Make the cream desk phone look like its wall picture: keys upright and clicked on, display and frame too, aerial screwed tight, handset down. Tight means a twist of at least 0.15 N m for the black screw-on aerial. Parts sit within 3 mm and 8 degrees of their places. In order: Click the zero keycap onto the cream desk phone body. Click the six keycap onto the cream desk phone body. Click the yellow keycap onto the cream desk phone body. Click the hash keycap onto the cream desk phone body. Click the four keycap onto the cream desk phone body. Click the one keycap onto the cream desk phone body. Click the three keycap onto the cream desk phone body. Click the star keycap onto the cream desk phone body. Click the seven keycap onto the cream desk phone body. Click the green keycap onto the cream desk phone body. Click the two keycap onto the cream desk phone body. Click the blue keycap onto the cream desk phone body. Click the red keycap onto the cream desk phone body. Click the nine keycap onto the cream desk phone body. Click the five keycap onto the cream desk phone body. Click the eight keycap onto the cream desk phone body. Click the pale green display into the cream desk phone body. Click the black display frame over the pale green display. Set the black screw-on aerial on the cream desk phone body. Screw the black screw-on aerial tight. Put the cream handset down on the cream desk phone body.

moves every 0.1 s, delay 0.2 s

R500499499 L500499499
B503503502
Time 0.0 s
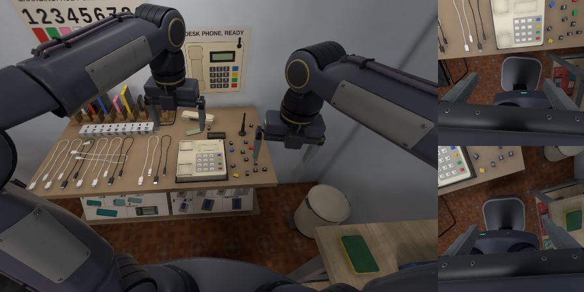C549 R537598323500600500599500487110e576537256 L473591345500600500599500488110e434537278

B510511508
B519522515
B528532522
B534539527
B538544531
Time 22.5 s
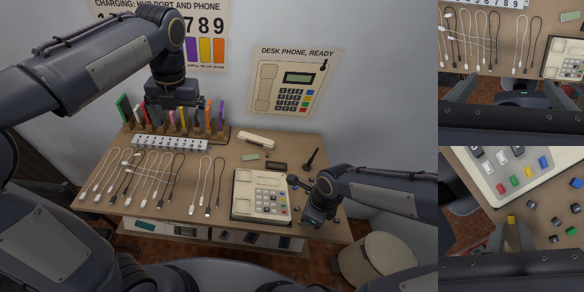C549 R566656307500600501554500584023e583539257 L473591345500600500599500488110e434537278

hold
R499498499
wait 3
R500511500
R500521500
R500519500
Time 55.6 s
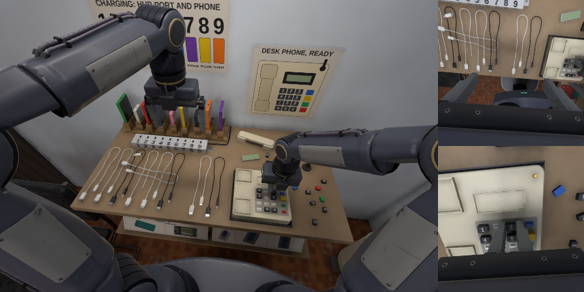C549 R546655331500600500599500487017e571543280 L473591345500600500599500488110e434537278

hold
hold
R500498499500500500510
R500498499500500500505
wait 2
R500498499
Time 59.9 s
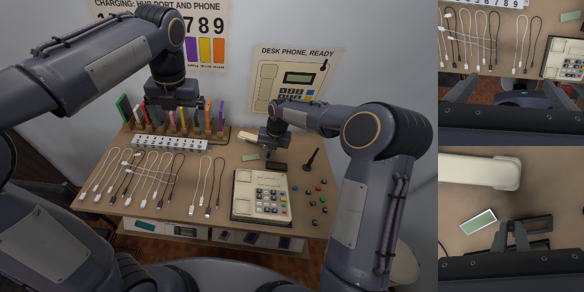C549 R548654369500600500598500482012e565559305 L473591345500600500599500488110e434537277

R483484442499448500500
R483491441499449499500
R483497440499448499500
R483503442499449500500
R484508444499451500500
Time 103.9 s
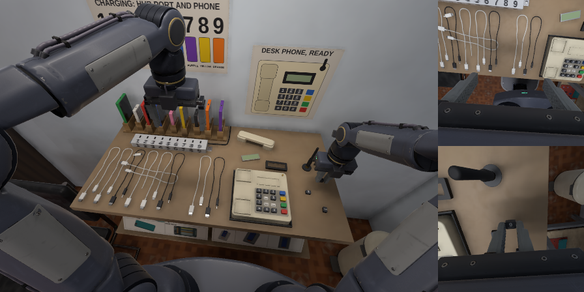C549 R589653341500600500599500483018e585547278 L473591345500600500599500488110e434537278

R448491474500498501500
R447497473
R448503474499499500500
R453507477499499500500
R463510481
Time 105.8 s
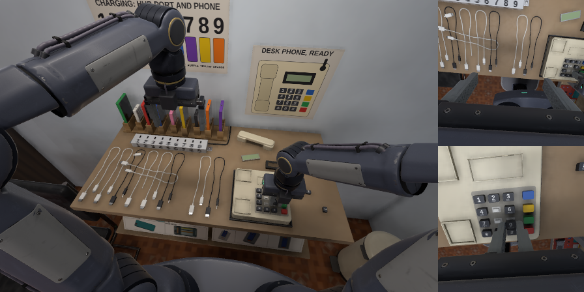C549 R544652319500600500599500487017e574539270 L473591345500600500599500488110e434537278

R500506499
R500506499
R501505499
R500506499
hold
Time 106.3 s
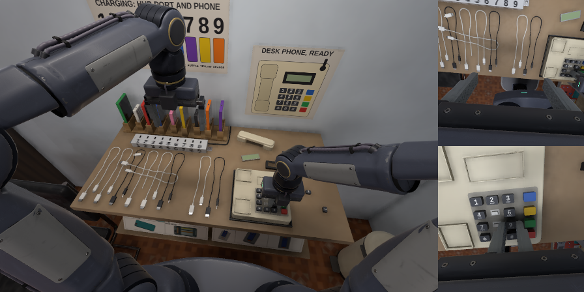C549 R544655319500600500599500486017e573540273 L473591345500600500599500488110e434537278

hold
R500502499
R500499499
R500498499
hold
hold
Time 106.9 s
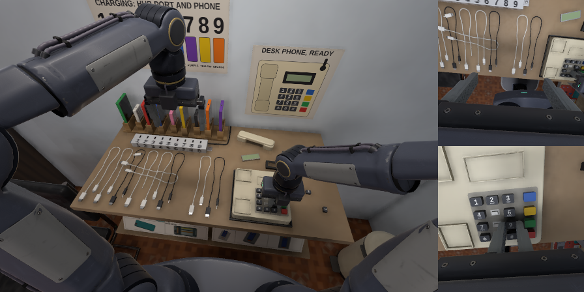C549 R544655319500600500599500486017e573540273 L473591345500600500599500488110e434537278

R500498499501499500510
R500498499501499500505
R500498499500500500500
hold
hold
hold
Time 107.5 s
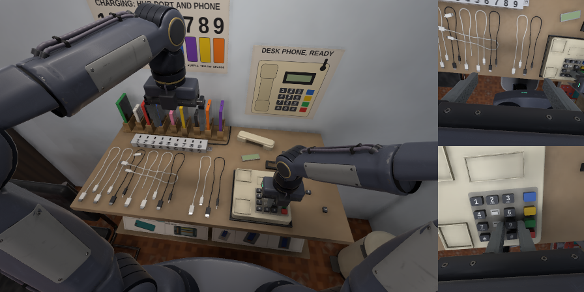C549 R545654319500600500599500487022e573540272 L473591345500600500599500488110e434537278

R500497499
R500491499
R509486499500501500500
R524485499500502500500
R539489499500503500500
R549493499500503500500
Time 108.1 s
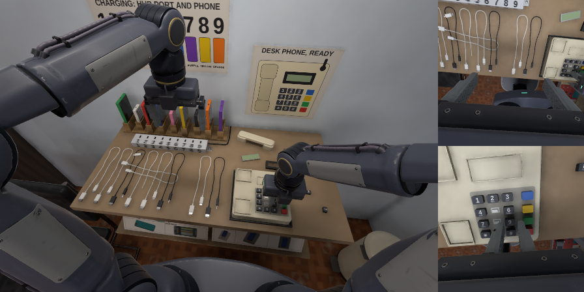C549 R546651319500600500599500486022e574539269 L473591345500600500599500488110e434537278

R554497499500504500500
R555500499500505500500
R552505499500504500500
R549511499500504499500
R540515499500503499500
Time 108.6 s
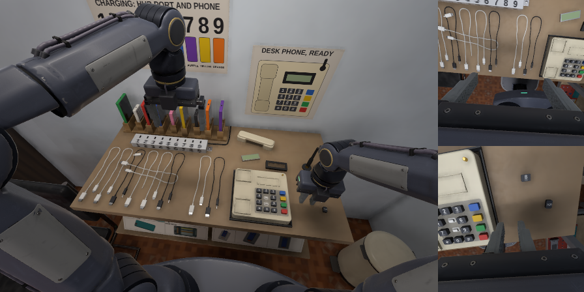C549 R571648319499600500598501480022e580539260 L473591345500600500599500488110e434537278

R527517499500502499500
R515513499
hold
hold
hold
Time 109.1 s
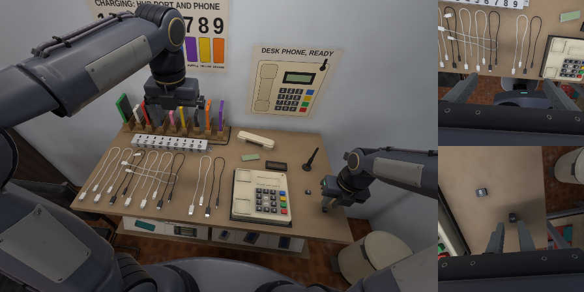C549 R590655319500600500597500475022e584541264 L473591345500600500599500488110e434537278

hold
hold
R499500499
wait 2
R499499499
hold
R500501499
R500510499500502500500
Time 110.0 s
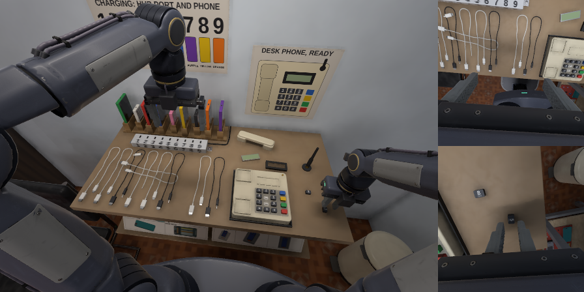C549 R590656319500600500597500475022e584541264 L473591345500600500599500488110e434537278

R500518500500503500500
R500517500
R500511499
R500505499501500500500
hold
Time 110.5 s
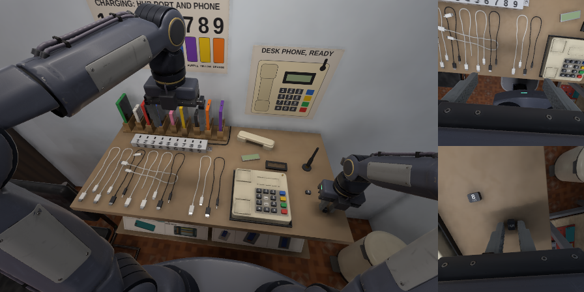C549 R590662319500600500596500473022e584543269 L473591345500600500599500488110e434537278

hold
R499499499500500500478
hold
hold
hold
hold
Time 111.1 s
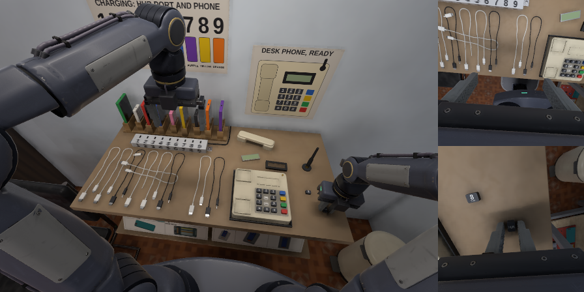C549 R590663319500600500596500473019e585543270 L473591345500600500599500488110e434537278

hold
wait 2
R500493500
R498486500500498500500
R486480501500487500500
R474478503500473500500
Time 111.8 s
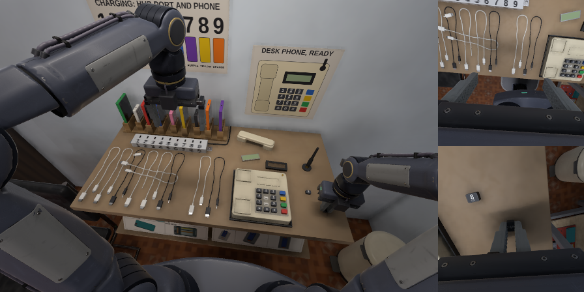C549 R590662319500600500596500473012e585543269 L473591345500600500599500488110e434537278

R464476504500462500500
R459477505500457500500
R456481505500456500500
R455485505500455500500
R453491506500454500500
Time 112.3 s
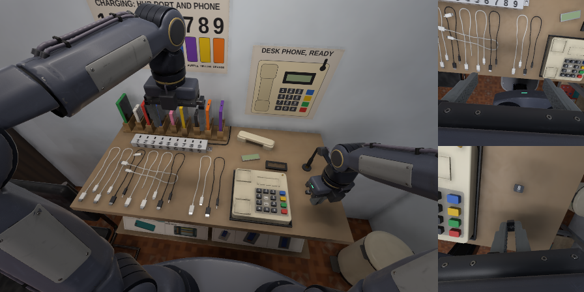C549 R576651321500600500597500524012e582540262 L473591345500600500599500488110e434537278

R453496506500455500500
R453502506500455500500
R456506506500459501500
R464508504500469501500
R475508502500480500500
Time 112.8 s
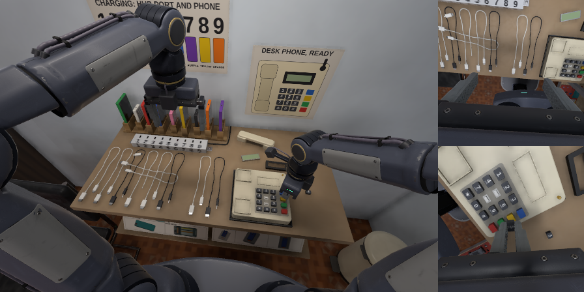C549 R551647325501600500546499589012e579541269 L473591345500600500599500488110e434537278

R487506501500490500500
hold
R500500499
hold
hold
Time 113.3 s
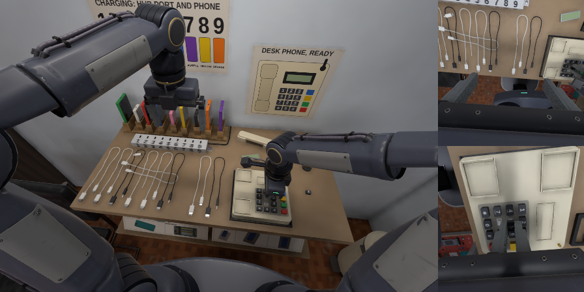C549 R539650326500600500513500599012e576543278 L473591345500600500599500488110e434537278

hold
R501499499
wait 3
R501504499
R501508499501499500500
R500507499
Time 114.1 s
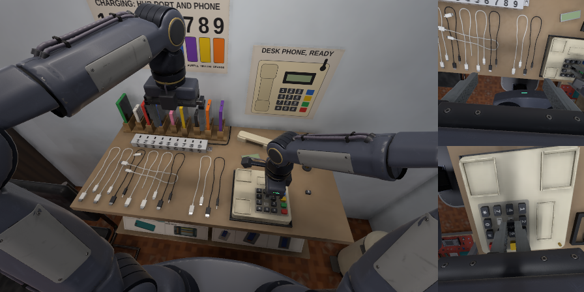C549 R540650326500600500514500599012e577543277 L473591345500600500599500488110e434537278

R499504499
R499502499
R500502500500500500510
R500501500500500500505
hold
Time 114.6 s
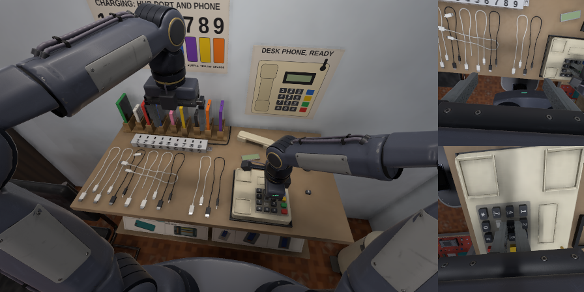C549 R540654326500600501513499599012e576544279 L473591345500600500599500488110e434537278

R500499499
hold
R500496499
R500493499500500500483
hold
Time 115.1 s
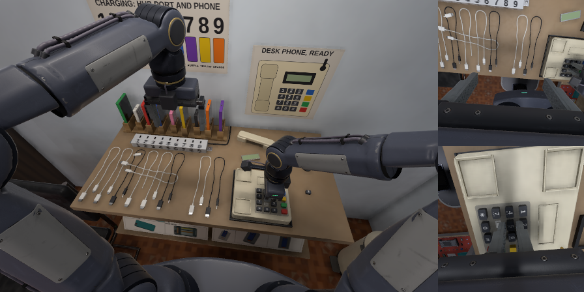C549 R540654326500600500513500599017e576544279 L473591345500600500599500488110e434537278

hold
hold
hold
R499502499
R499505499
R500506499
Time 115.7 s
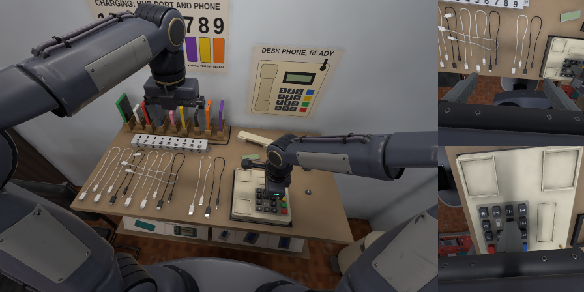C549 R540652326500600500513500599000e576543278 L473591345500600500599500488110e434537278

R500505499
R500506499
R500507499
hold
R501507499
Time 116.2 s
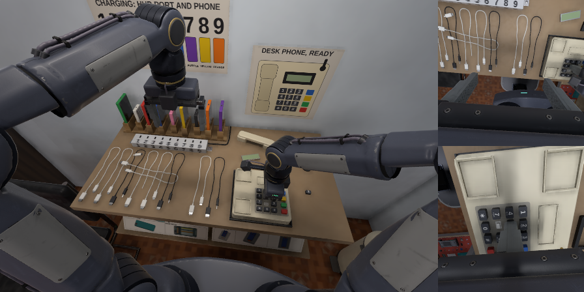C549 R539654327500600501513499599000e576544280 L473591345500600500599500488110e434537278

hold
hold
R500500499
R504492499500500500512
R520486503
R539485507500501500523
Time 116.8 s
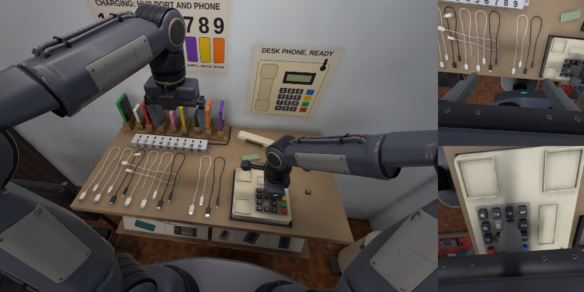C549 R540654326500600500513500599000e576544280 L473591345500600500599500488110e434537278

R554490510
R560496512
R562504513
R556510511500501500500
R543515508
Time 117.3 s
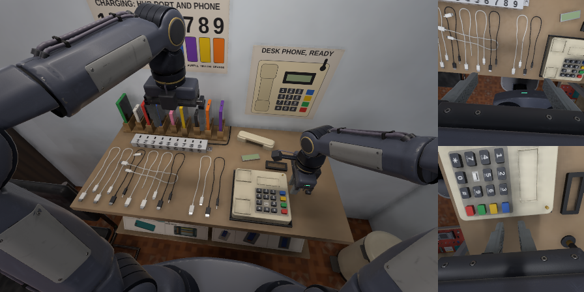C549 R564649332500600500514500599023e583543272 L473591345500600500599500488110e434537278

R527516505
R514511502
R504504500
hold
hold
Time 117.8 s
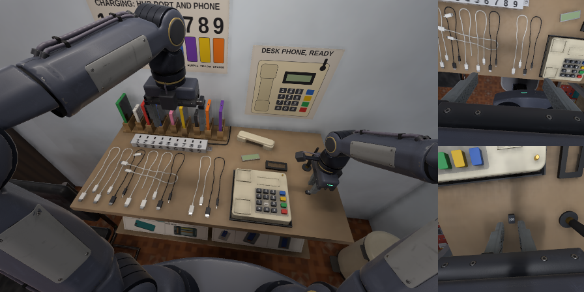C549 R581656335500600500515500599023e588547275 L473591345500600500599500488110e434537278

hold
hold
R499499500
hold
R499499499
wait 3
R499510500
R499520500500501500500
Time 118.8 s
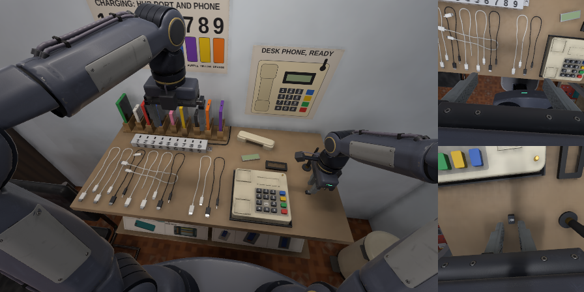C549 R581656335500600500515500599023e588547275 L473591345500600500599500488110e434537278

R500520500
R500511499
R500504499
hold
hold
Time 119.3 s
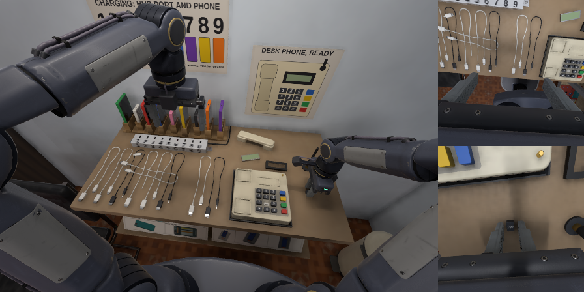C549 R580663335500600500516500599023e589550279 L473591345500600500599500488110e434537278

R499499499501500500477
hold
hold
hold
hold
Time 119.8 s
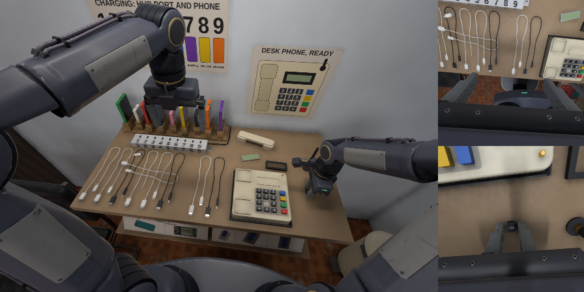C549 R580663335500600501516499599017e589550279 L473591345500600500599500488110e434537278

hold
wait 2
R500493499
R498487499
R487480495
R475476490
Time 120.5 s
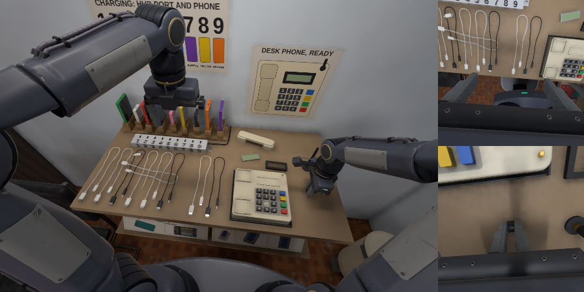C549 R580661335500600501515499599012e589549278 L473591345500600500599500488110e434537278

R464475486
R455475484499499500500
R451481482
R449488481
R450497482500499500500
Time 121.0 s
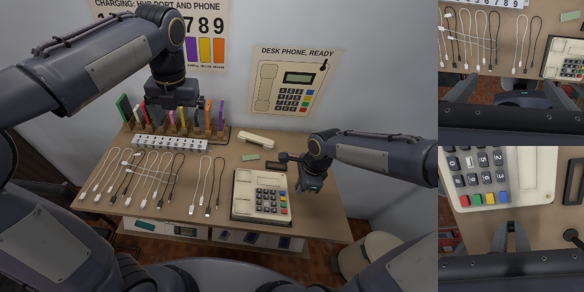C549 R563649330500600501515499599012e584543271 L473591345500600500599500488110e434537278

R453503483
R465507487500499501500
R475508491
R487506495
hold
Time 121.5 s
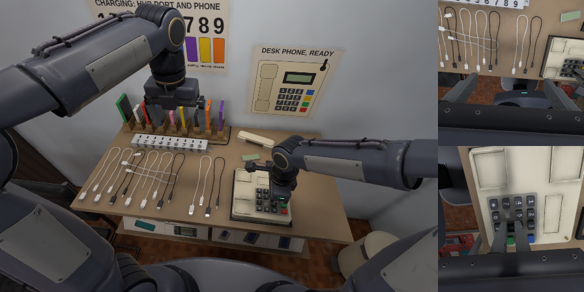C549 R540650322500600500513500599012e578541272 L473591345500600500599500488110e434537278

hold
hold
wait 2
R501499500
hold
R501500499
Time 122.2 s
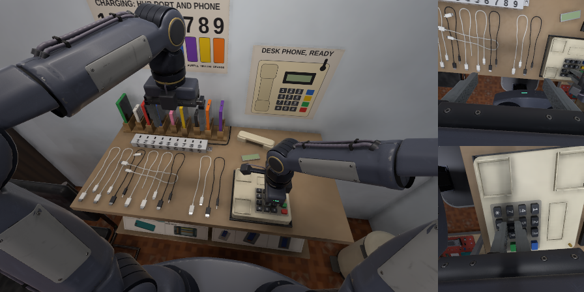C549 R538651321500600500513500599012e577542274 L473591345500600500599500488110e434537278

hold
hold
R499503499
R499506499
R500507499
R500505499
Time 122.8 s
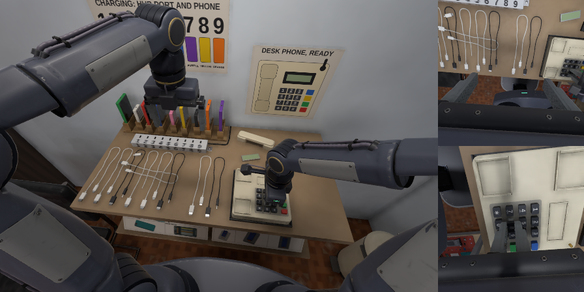C549 R538652321500600500513500599012e577542275 L473591345500600500599500488110e434537278

hold
R500501499500500500510
R500500499500500500505
hold
hold
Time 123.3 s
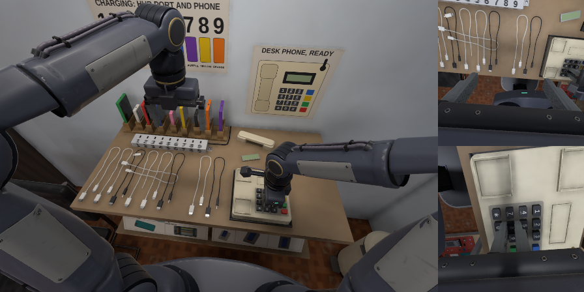C549 R539654321500600500513500599012e576542276 L473591345500600500599500488110e434537278

hold
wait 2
R500497499
R500494499500500500483
R500494499
hold
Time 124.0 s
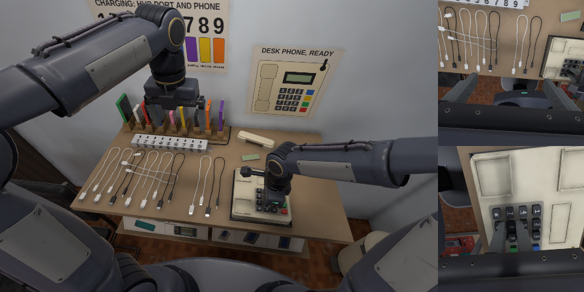C549 R539653321500600500513500599017e576542276 L473591345500600500599500488110e434537278

hold
hold
hold
R500500499
R500503499
R500505499
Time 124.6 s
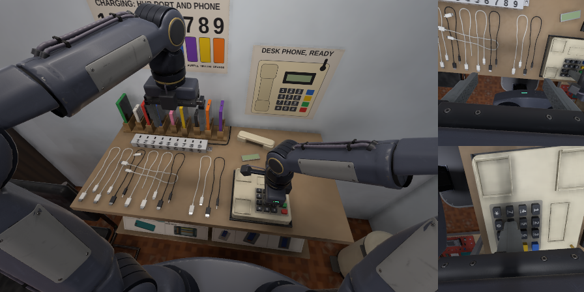C549 R539652321500600500513500599000e577542275 L473591345500600500599500488110e434537278

R500506499
R500505500
R500506499
R500507499
hold
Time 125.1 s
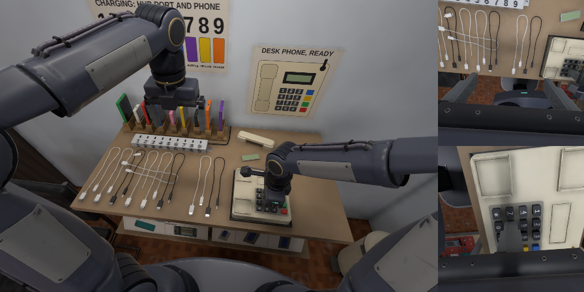C549 R539654321500600500513500599000e576543277 L473591345500600500599500488110e434537278

hold
R500500499
R500493503500499500518
R498488520500497500500
R496487538500495500538
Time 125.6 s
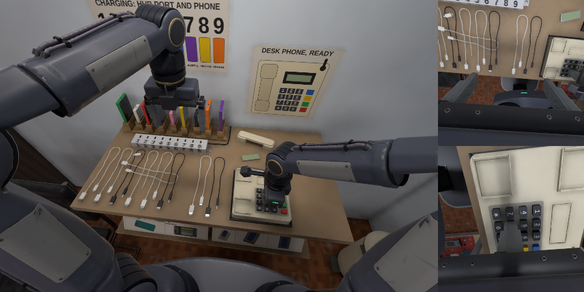C549 R539654321500600500513500599000e576543277 L473591345500600500599500488110e434537278

R494489552500493500500
R493491560500491500522
R492494563501490500500
R492498562501490500500e492528542
R493506560501491500500
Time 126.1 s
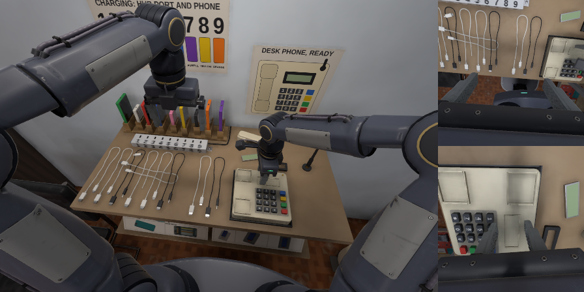C549 R536648346500600499501501600044e574548288 L473591345500600500599500488110e434537278

R494514556501492500500
R495519542501493500500
R497518526501496500500
R499511512
R500504503
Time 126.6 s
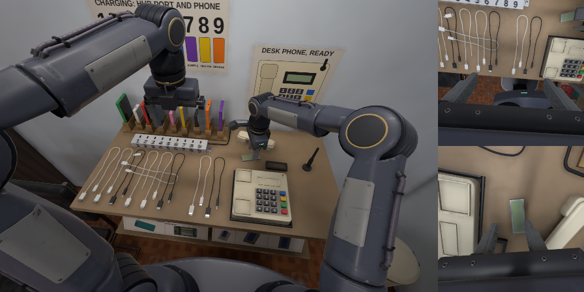C549 R533654373500600499486501599044e569564309 L473591345500600500599500488110e434537277

hold
hold
R500510500
R500519500500499500500
R500519499
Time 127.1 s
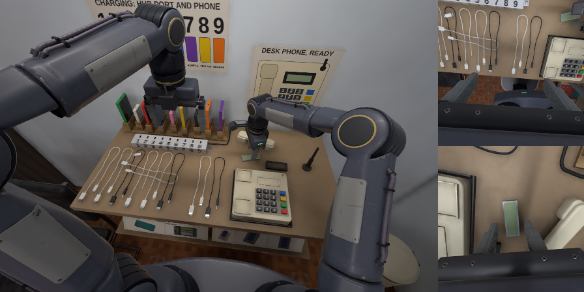C549 R533656376500600500486500599044e568567312 L473591345500600500599500488110e434537277

R500511499
R500505499
hold
hold
R500499499501500500460
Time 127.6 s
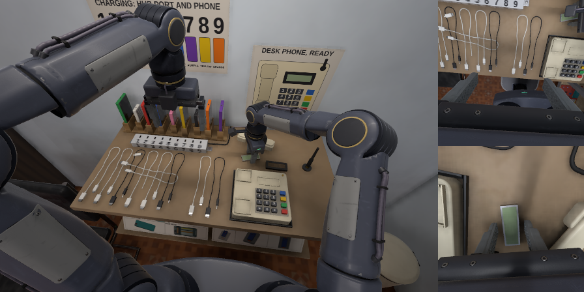C549 R533664376500600500485500599044e567570314 L473591345500600500599500488110e434537277

R500499499500500500460
R500499499500500500460
hold
R500499499500500500469
hold
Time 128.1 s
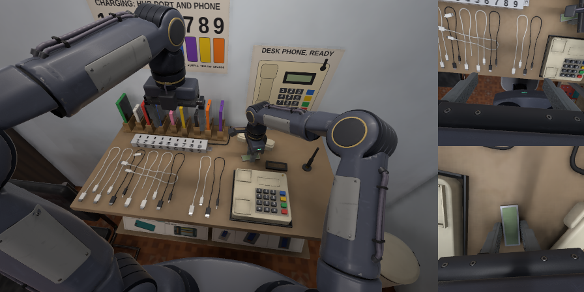C549 R533664376500600500485500599028e567570314 L473591345500600500599500488110e434537277

hold
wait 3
R500493499
R501486497501501500500
R504478486501504500500
R509473473500507500500
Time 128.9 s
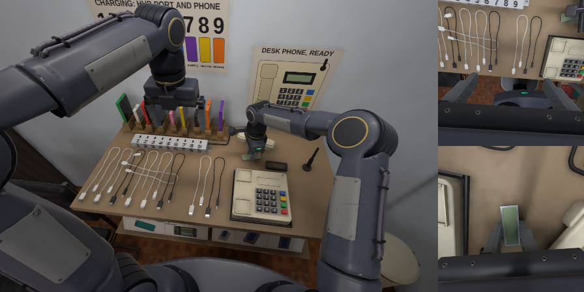C549 R533662376500600500485500599027e567570314 L473591345500600500599500488110e434537277

R514472461499510500500
R517475453499511500500
R517485448500512500500
R517496449499512500500
R514504459499509500500
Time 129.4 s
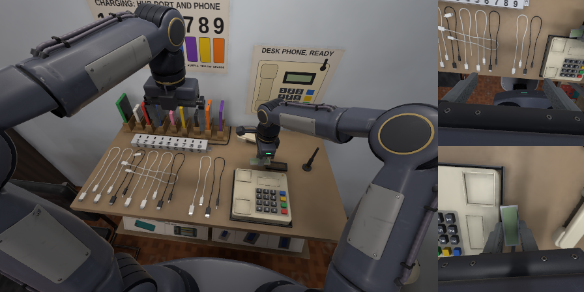C549 R539649358500600501501499600027e573556299 L473591345500600500599500488110e434537277

R510507471499506500500
R505505484
hold
hold
hold
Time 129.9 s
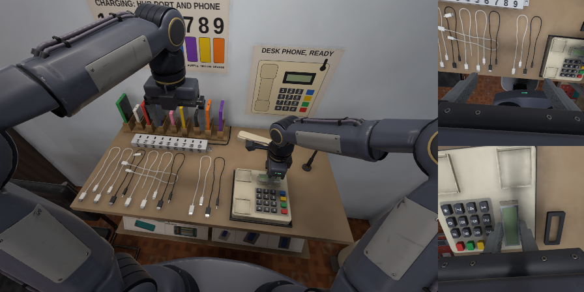C549 R544651342500600500513500599027e577548287 L473591345500600500599500488110e434537278

R500503499
R500506499
R500507499
R500505499
R500504499
R500505499
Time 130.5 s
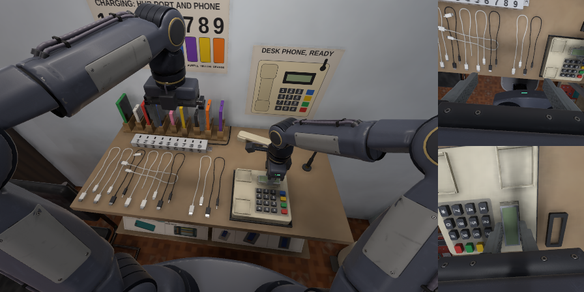C549 R544653342500600500513500599027e577549288 L473591345500600500599500488110e434537278

R500506500
R500507500
R500509500
R500511499
R500511499
